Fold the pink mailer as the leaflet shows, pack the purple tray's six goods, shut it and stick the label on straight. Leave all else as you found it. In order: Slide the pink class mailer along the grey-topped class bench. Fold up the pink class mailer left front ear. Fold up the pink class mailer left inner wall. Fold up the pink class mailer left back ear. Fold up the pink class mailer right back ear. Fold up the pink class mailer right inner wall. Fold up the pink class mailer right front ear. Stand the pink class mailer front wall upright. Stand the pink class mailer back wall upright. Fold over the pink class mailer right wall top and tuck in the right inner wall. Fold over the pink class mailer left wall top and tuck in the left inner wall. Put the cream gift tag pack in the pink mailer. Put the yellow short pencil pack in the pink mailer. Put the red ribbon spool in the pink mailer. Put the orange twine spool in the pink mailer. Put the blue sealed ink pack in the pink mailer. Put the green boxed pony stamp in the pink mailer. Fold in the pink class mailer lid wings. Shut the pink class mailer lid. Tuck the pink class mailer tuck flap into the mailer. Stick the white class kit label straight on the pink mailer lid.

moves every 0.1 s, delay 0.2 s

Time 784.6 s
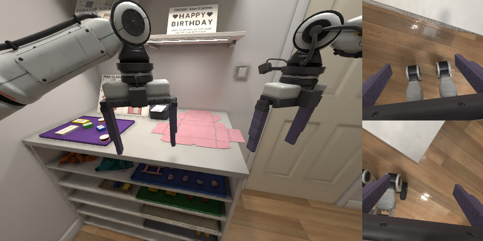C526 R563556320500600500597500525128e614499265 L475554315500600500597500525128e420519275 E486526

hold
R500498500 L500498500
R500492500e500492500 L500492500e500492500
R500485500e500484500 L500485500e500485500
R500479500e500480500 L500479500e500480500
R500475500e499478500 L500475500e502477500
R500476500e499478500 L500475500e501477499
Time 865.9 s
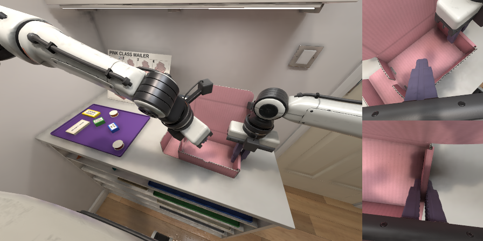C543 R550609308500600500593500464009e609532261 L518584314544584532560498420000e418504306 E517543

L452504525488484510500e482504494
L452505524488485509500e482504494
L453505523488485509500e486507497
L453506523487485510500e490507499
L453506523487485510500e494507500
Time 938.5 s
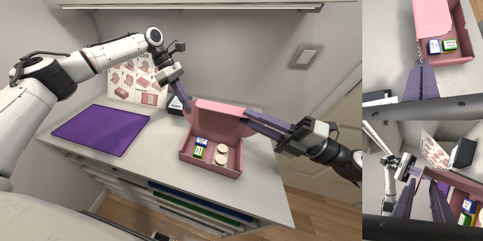C543 R548564325422495562505599514028e622577211 L506576347548583472465489407002e420531315 E517543

R527497480499493493500e502497490
R516498491506488485500
R509498500509485482500
R505499502510485482500
R505499502511486481500
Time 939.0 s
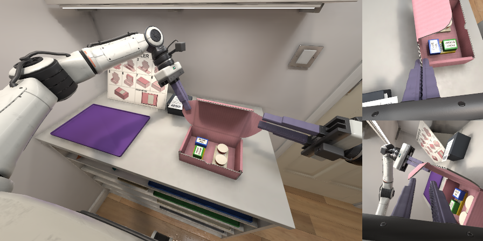C543 R559563317415506552517597517028e624574207 L506575347548583472465489407002e420531315 E517543

R505500503511486481500
R505500503510486481500
R505500503510486481500
R506500503510486481500
R507500504510486482500
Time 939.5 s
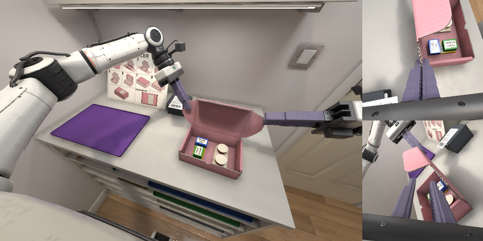C543 R562563318409530530541580544028e623569226 L506576347548583472465489407002e420531314 E517543

R507500504510486482500e497477526
R507500504511486481500e497476523
R508500505511486481500e495478522
R508501505510486481500
R508500505510487481500
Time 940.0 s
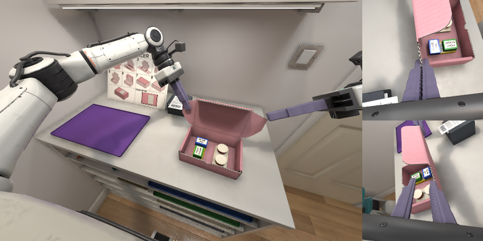C543 R566563321418556515548551571028e621559241 L506576347548583472465489407002e420531315 E517543

R508500505511487482500
R507502506511486482500
R505505506510487482500
R496515506507491488500
R487524505503496494500
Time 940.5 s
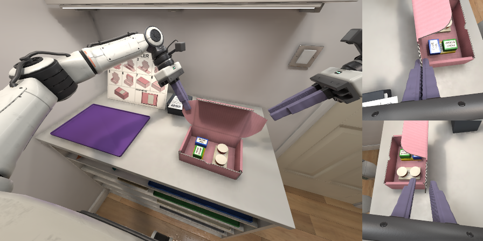C543 R570563324439579510539519590028e617548251 L506575347548583472465489407002e420531315 E517543

R484527504
R485523503
R491513501
hold
R500500500
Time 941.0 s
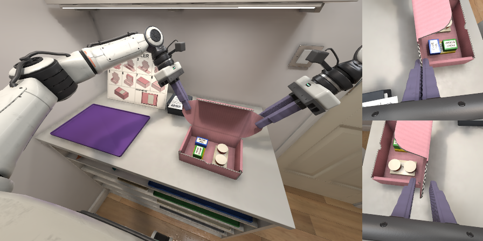C543 R564575326446583510534512593028e614552253 L506575347548583472465489407002e420531315 E517543

hold
R500500500500500500472
hold
hold
hold
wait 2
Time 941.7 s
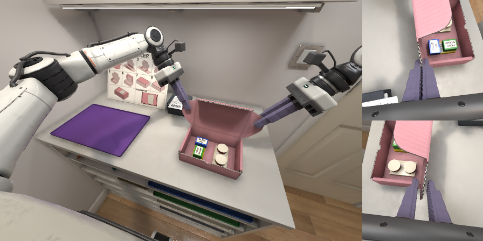C543 R564575326446583510535512593018e614553253 L506575347548583472465489407002e420531315 E517543

hold
hold
R500500500500501500500 L500500500500498500500
R499499499500511499500 L500499499500488501500e486494496
R499499499499522498500 L500499499501477503500
R498499500499529497500 L501499498501471503500
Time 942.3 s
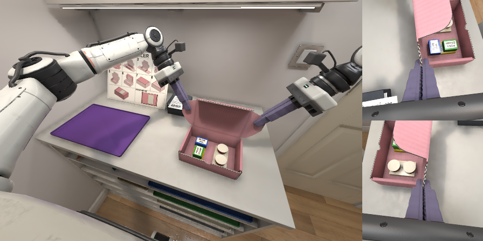C543 R564575326446583511537512592002e614553253 L506575347548583474469489406002e419531314 E517543

R498499503499533496500 L503499500501468504500
R498499506498535496500 L505499503501466504500e489483493
R498499508498535497500 L507500505501465504500
R498499511498535497500 L509499506501464504500
R498499512498536496500 L510500507501464504500
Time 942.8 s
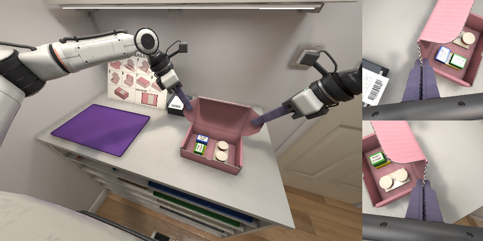C543 R563575327467587537584509554002e619553246 L507575348549587506528491404002e408525309 E517543

R497500512500536496500e485489524 L510500507502464503500e526476503
R496501512502535496500 L510501507504465502500
R496501512504531496500 L510501507506468501500
R497502512507526497500 L509502507507473499500
R499503509510517496500 L507503506510483496500
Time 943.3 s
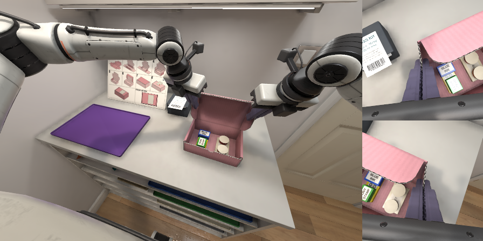C543 R561575334504587548599502489002e612549257 L513575352529587539582498444002e418513310 E517543

R501504506513508495500 L504504505513492495500
R501505505515503495500 L502506504515497494500e500503501
R502507504517501494500 L501507503517499494500e498505502
R501508503519500493500 L501509503518500493500e499512504
R501510502519500492500 L501511503519500493500e503518506
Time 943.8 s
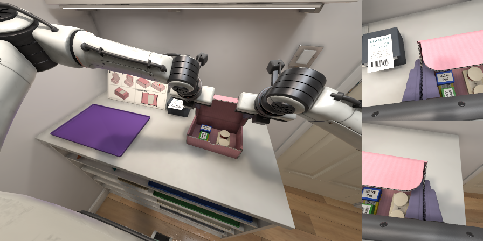C543 R561577338523572565594500467002e608551261 L515577355525572565593500464002e426511311 E517543

R501511502519500492500 L501512503519500493500e506523508
R501511503519500493500 L501512503519500493500e511525508
R501512503518500493500 L501513503518499493500
R501512502518500493500 L501513502517499493500
R501511502516500494500e497515494 L501512502516500494500
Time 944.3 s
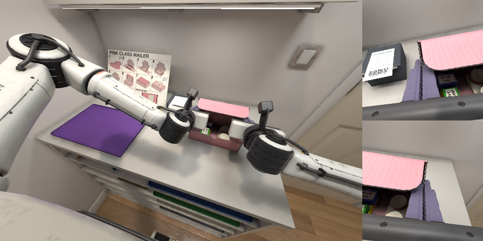C543 R562582339531539587594500467002e611561254 L516582356533539586593501464002e428521315 E517543

R500509501513500495500 L501511501513500495500e507529504
R500505501507500497500 L500507501507500497500e504521501
hold
hold
hold
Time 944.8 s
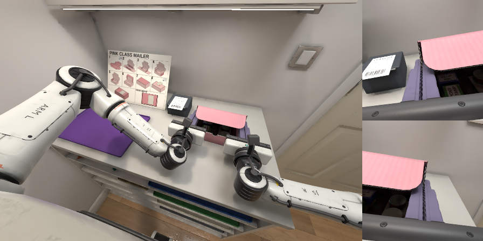C543 R562588339533515593594499467002e610569251 L516587356535515593593501464002e434537317 E517543

R500500501500500500516
hold
hold
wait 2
R500500500
R499500496
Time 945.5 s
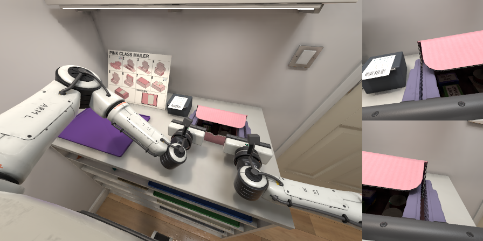C543 R562587339533515593594499467017e610569251 L516587356535515592593501464002e434536317 E517543

R493497479499500500500
R490494463497501501500
R500494466492501504500e507497494
R512495478486501507500
R515494491484501508500
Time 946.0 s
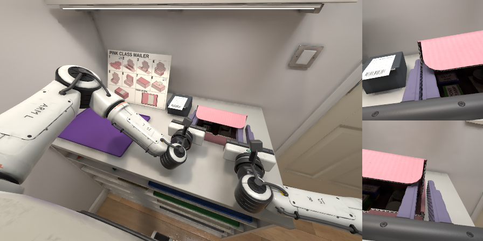C543 R559586331533517593594499467018e610571250 L516587356535515592593501464002e434537317 E517543

R512492500484500509500
R509489507484500509500
R506487511485500510500
R504488513485499510500e503479506
R504488513485499510500e502479507
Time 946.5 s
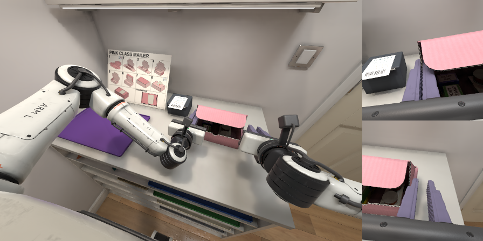C543 R565581326528548583594503466018e616561247 L516587356535515592593501464002e434536317 E517543

R503490515485499510500
R501494519484498510500
R499497523484497510500
R498499526485498509500
R498500528485498509500
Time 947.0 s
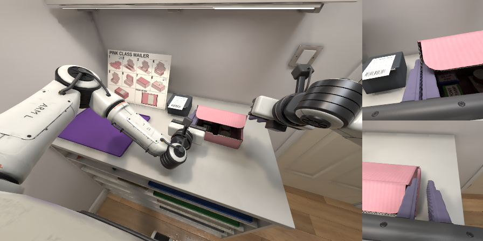C543 R567575335515574565593511466018e615552252 L516587356535515592593501464002e434536317 E517543

R496500528485497509500
R488502528486497508500
R478505527488498506500
R466508525490499504500
R459511523493499503500
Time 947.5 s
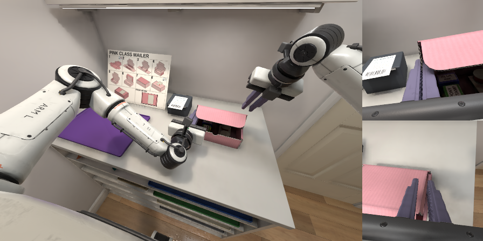C543 R563575350498591540593517467018e603545266 L516587356535515593594502465002e434536317 E517543

R460514520495499502500
R467516516496500501500
R481518510498500500500
R494518504500500500500
R500512501
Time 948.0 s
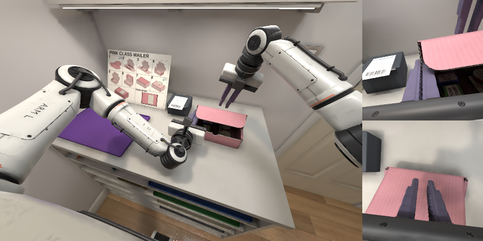C543 R543581361491596526592518466018e579541279 L516587356535515593594502465002e434536317 E517543

hold
hold
hold
L501501500499501500516
hold
hold
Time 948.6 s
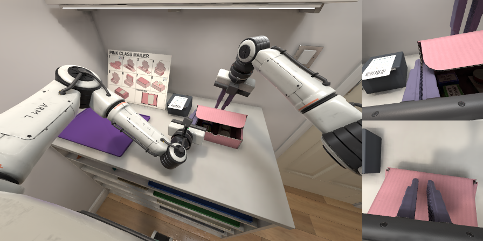C543 R542586362491596526592518466018e578543279 L516587356535515593594501465002e434536317 E517543

hold
hold
hold
L496498492
L490496477
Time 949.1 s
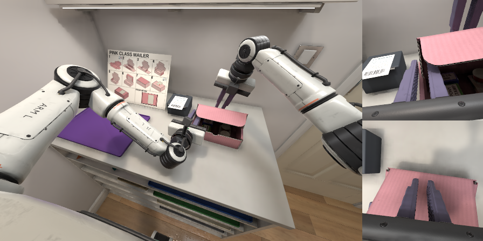C543 R542586362491596526592518466018e578543279 L516587356536516592593501464018e433536317 E517543

Re500500500 L485495472498499501500e495498500
L481495478494499502500e489490498
Re501498500 L479496488490499503500
L479498498487499504500
R500502500 L485497498486499505500
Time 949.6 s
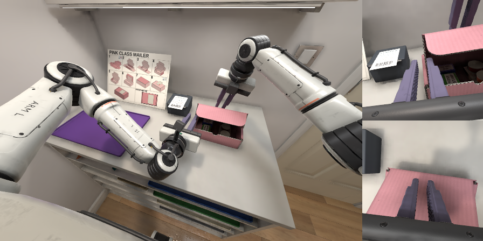C543 R542585362491596526592518466018e578542279 L509585345535523591593501464018e430534317 E517543

R499504499 L493497491485499506500
R499505498 L499496487484500506500
R499506497 L500496485484500506500
R499506497 L503496484484500506500e499479496
R499506498 L509497482483500505500e506480497
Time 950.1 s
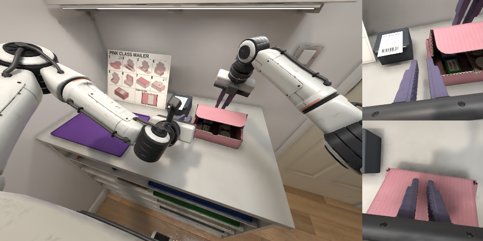C543 R542586362491596526592518466018e579543279 L504583341530550581594500465018e419524313 E517543

R499506498 L521498481484500502500e517486500
R499506498 L536501481487501498500e530495504
L546503482490501495500e537500506
R500505499 L548504483490500494500
L541506487492501495500
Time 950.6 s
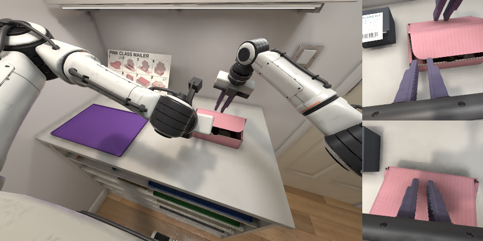C543 R541587361491596526592517466018e579544279 L516582331529571564593493465018e426516313 E517543

L529510496495501497500
L517512503497500498500
L508512507
L504510508500501499500
R500505499 L503508508
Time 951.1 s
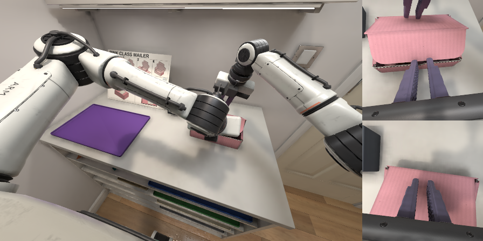C543 R541588361491596526592518466018e580544279 L533587328534576556593483467018e441520316 E517543

L503507508
R500505500 L503506509e502501500
R500506500 L503505509
L503503508
R500507499 L503503506
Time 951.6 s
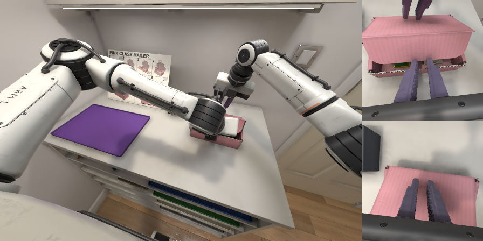C543 R541588361491596526592518466018e580544279 L534591332535576556592483466018e441523316 E517543

R500508499 L502504504
R499508499 L501504502
R499508499 L500503501
R499509499
R500510499 L500501501
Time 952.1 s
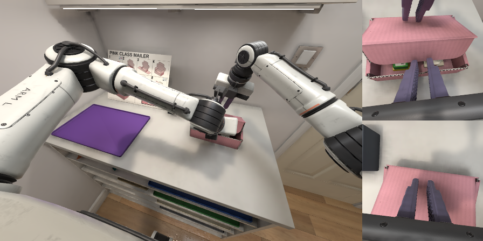C543 R541589360491596526592518466018e580545279 L535593334535575556592483466018e441524317 E517543

R500509499 L499499499
R500509499 L497496495
R500510499 L495493489
R500511499 L493491482
R500510500 L486490487502503503500
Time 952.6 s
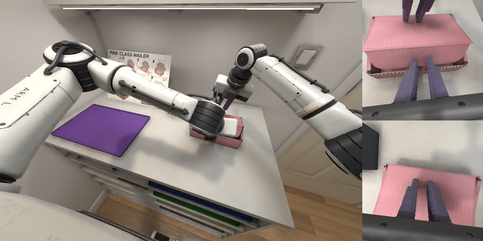C543 R541590360491596526592518466018e581546278 L534592332535575556592483466018e441524316 E517543

R500511500 L476490503505507508500e481483496
R500511501 L468491513506510511500
R500511501 L466491516507512512500
R500509501 L467492516507512512500
L469492516507512512500
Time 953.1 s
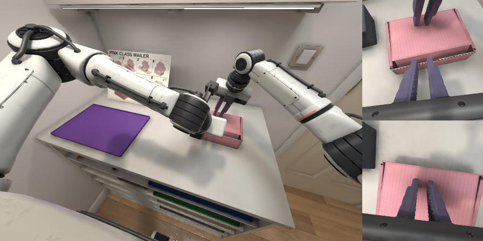C543 R541594359491596525592517466018e581548278 L522586331533575558589497454018e433517315 E517543

R501499501 L471493515508511513500e476487490
R501490501 L476495513509510513500
R508481496501500501500 L480496512509510513500
R520476488501500503500 L483497511509510512500
R530476483502500505500e536496484 L485499509509510512500
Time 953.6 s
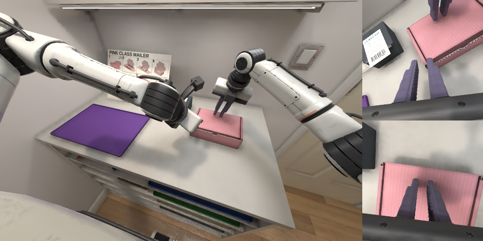C543 R541592359491596525592518466018e581548278 L506582339528573562574525437018e417512309 E517543

R533478481502500506500e538498480 L487500509510509513500
R534481480501500506500 L488499509510509512500
R535485479500499506500 L488500509510509512500
R527490483500499504500 L490501507507507510500
R512496492 L496500503503503505500
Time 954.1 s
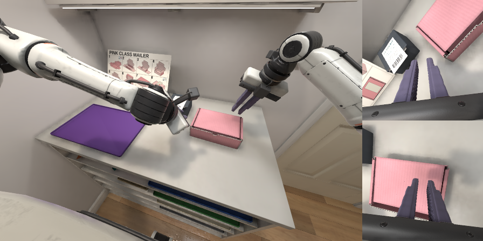C543 R558580349482594529590528467018e598547269 L498581344524567570552552432018e413510307 E517543

R502500499499500501500
hold
hold
R515497490500500502500 L495500503504504505500
R528494482500499504500 L490500507509508510500
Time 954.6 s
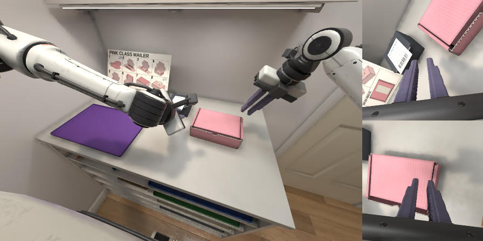C543 R563578346478593528589531467018e604548265 L497581345523565572545558432018e412509307 E517543

R522495486500499504500 L489500508510510512500e495496496
R507498495 L489500508510510512500e492501497
L488500509510510512500e488510499
L488500509510509512500e485516500
L489500508510509513500e484517499
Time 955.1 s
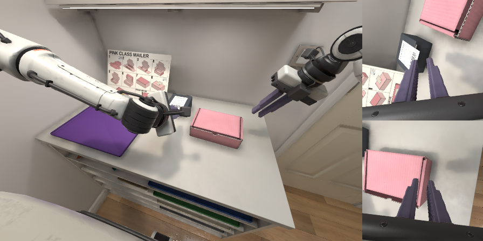C543 R571576341474592528588535468018e610549259 L491581349523558578521575438018e409509305 E517543

L489500508510510513500e481521497
L489500508510510512500e479523495
L490500507509509511500e482516494
L494499504505505507500
L498500501502501502500
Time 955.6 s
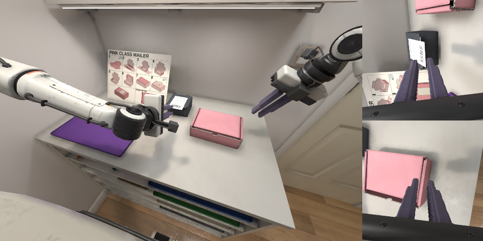C543 R571576341474592528588535468018e610549259 L485581353525549584491587452018e400519304 E517543

L500500500
hold
L501501502501500499508
L504510512506500498500e502522506
L507519522512499496500e509536512
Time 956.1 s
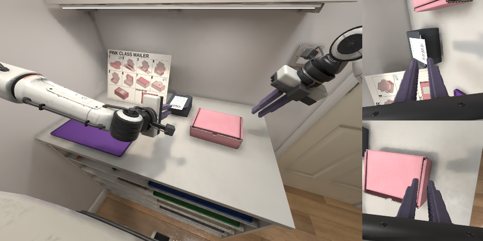C543 R571576341474592528588535468018e610549259 L484581354526546585486589456018e398521303 E517543

L508522526515499495500e517534514
L509520525515500495500e516535511
Re499502501 L509516523512500496500e511532506
L507511522508500498500e509522504
Re501497499 L507505521505500499500e509509504
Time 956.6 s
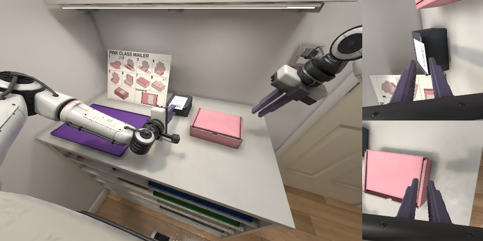C543 R571576341474592528588534468018e610548259 L488591366527525593493597476026e403536308 E517543

L506502519503500499500
L504500511
hold
L500500500
hold
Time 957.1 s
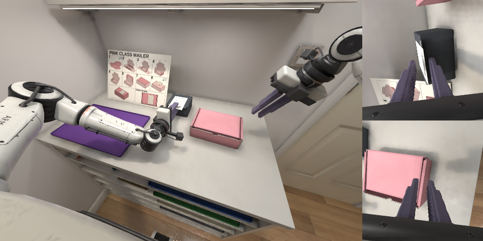C543 R571576341474592528588534468018e610549259 L491593375527517595495598483026e408543310 E517543

L500500500500500500474
hold
hold
hold
hold
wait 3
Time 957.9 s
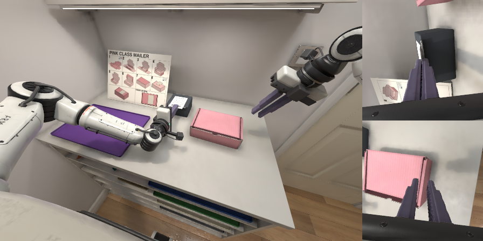C543 R571576341474592528588535468018e610549259 L491593375527517595495599484000e408543310 E517543

L500499500
L500486499
L501472497
L511470489500501500500e502484502
L523477481500502500500e514489507
L533488475500502500500e526497511
L538498472500502500500e535504513
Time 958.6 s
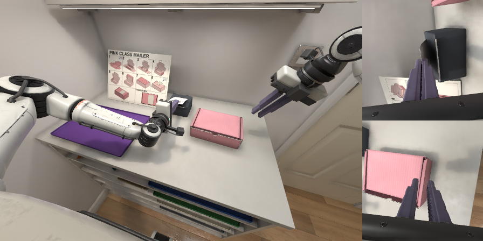C543 R571576341474592528588535468018e610549259 L493583373528517594495598483000e407538310 E517543

Re499502501 L541503470500503500500e540509512
L542502469501503500500e543511509
L541501470501503500500e543509507
L541503470500503500500e543510504
L542504473e547514500
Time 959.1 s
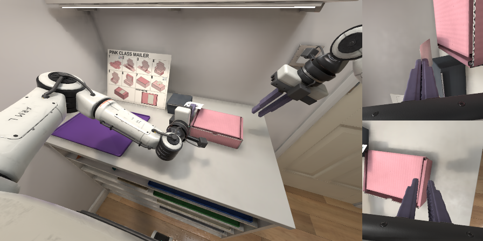C543 R571576341474592528588535468018e610549259 L514582357533517593494598484000e426541316 E517543

L543504475500501499500e548512497
L538510478e543514494
L530513483e535515492
L517518489e520514494
L506520494
